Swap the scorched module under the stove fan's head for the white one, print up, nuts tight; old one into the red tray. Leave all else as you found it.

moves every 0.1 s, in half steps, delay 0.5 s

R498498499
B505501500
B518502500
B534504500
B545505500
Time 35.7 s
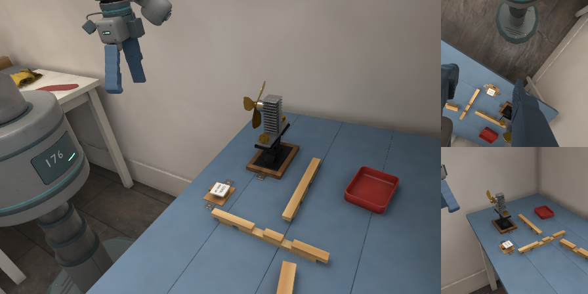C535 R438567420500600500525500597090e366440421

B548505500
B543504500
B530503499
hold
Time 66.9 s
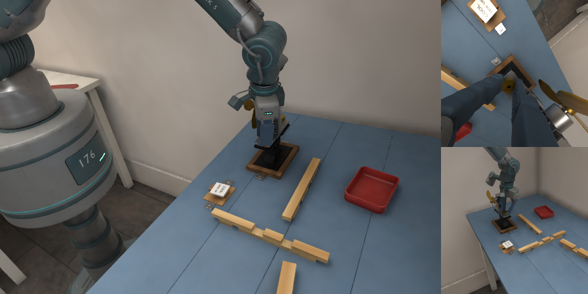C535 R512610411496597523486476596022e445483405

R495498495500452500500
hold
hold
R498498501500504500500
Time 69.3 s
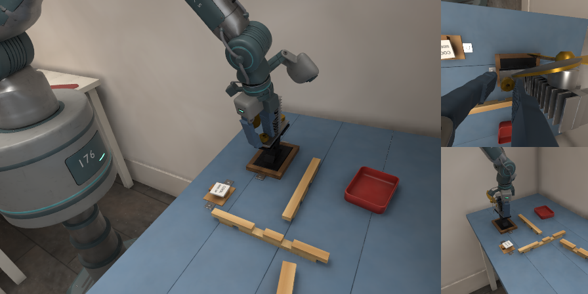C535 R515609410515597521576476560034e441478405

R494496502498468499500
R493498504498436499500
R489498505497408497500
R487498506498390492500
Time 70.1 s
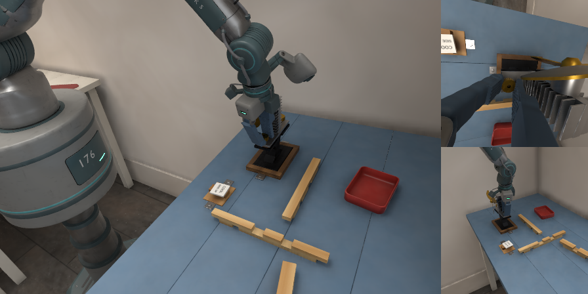C535 R514610410511597522562476574022e442479404

R486498493502380499500
R487498491500382500500
R489498491500396500500
R494498491500418500512
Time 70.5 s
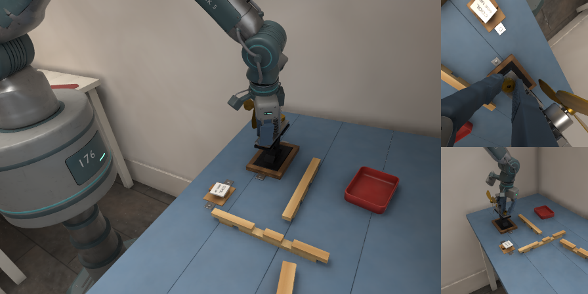C535 R512610411496597523486476596022e445483405

R495498495500452500500
hold
hold
R498498501502504499500
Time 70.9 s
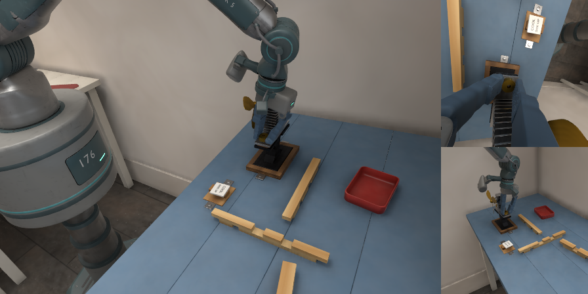C535 R509610409479597512417476550022e448488408

R497492503502516499500
R495484503500534500500
R498482507500568500500
R503484510500598500500
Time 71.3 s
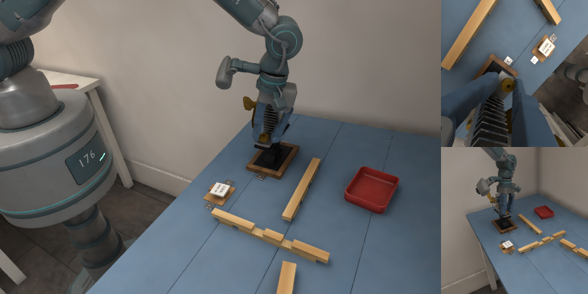C535 R509610408476597503404476514034e449489411

R507490511500610500500
R511494509502612499500
R512496505500612500500
R513498503501612502500
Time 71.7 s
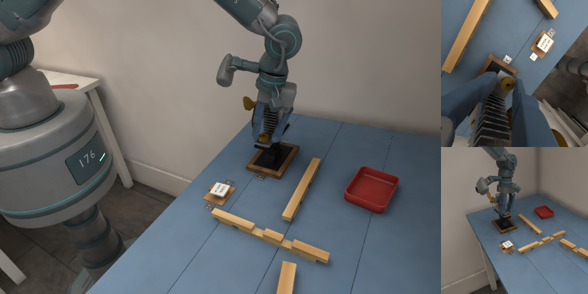C535 R509608409477597506406476526034e448488410

R513496501501612504500
R512498497502610506500
R512502492502610506500
R510506491503606505500
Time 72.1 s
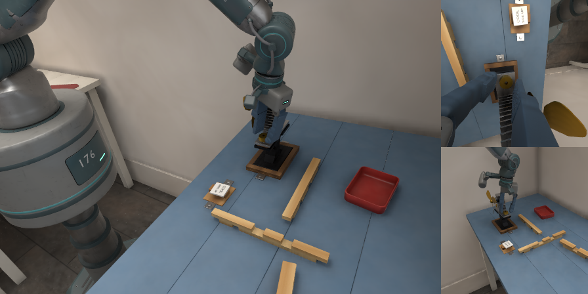C535 R510607411487597520450476583034e445484406

R504510493502582501500
R500510494500552500475
R499506496500524500500
hold
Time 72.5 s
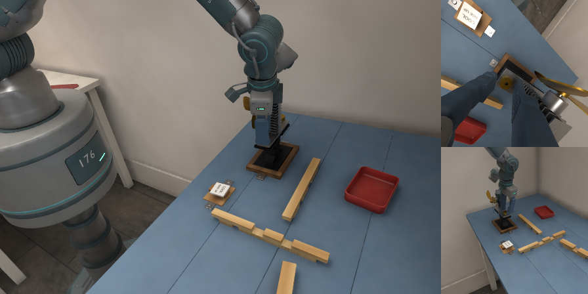C535 R513607411503597524528476593034e442479405

R498498499
hold
hold
hold
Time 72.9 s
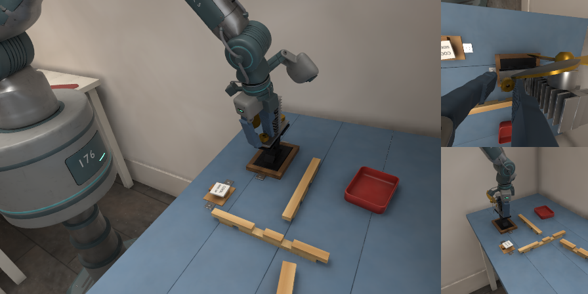C535 R515609410515597520577476560034e441477405

hold
R496498501499468498500
R493498504498432499500
R489498505497404497500
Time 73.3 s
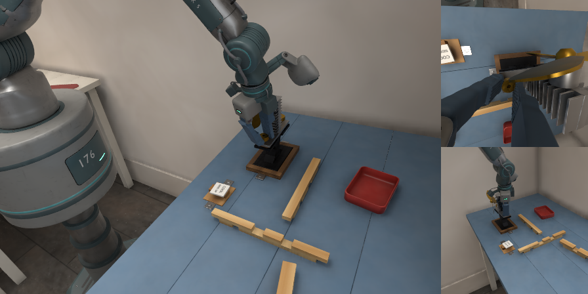C535 R515610409515597520578476557022e441477405

R487498506496390493500
R485498504497382490500
R484498502499380490500
R483498498502380493500
R484498496501380498500
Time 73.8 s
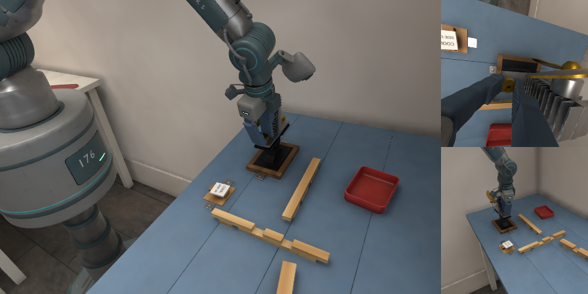C535 R514610410508597523556476579022e442479404

R486500493500380500500
R487500491500384500500
R490500492500396500500
R492500492500416500512
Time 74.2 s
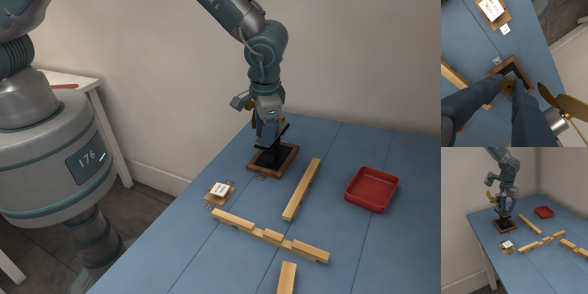C535 R512609411494597523475476594022e444483405

R495500495500452500500
hold
R496500501500498500500
R498496501500502500500
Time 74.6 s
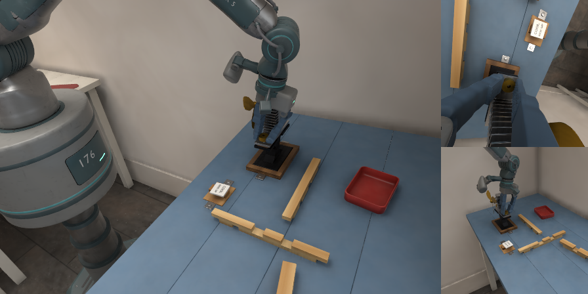C535 R509609409479597511413476542022e448488408

R497490503500516500500
R495484505500536500500
R498482507500568500500
R503484510500596500500
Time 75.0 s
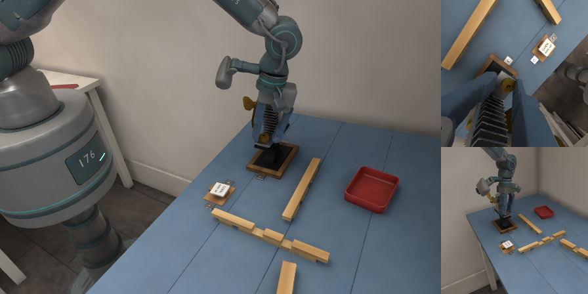C535 R509610408476597504404476514034e449489410

R506490509502610499500
R511496509502614499500
R512496505500614500500
R513496503501612502500
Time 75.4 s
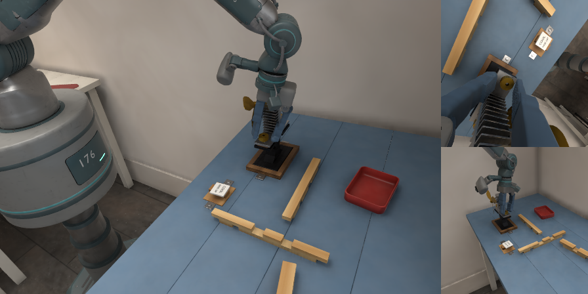C535 R508608409477597507408476532034e448488410

R513496501501610504500
R512498497502610506500
R513502494502610506500
R510506491503606505500
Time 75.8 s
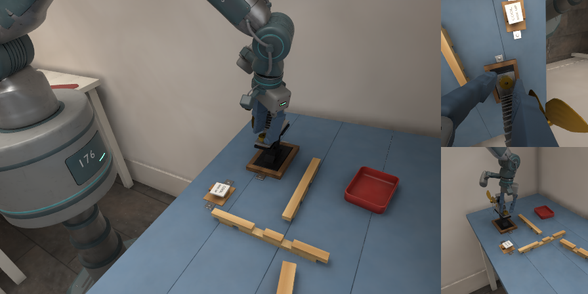C535 R511607411489597522459476588034e445484406

R504512491502580501500
R500512492500552500476
R499506496500524500500
hold
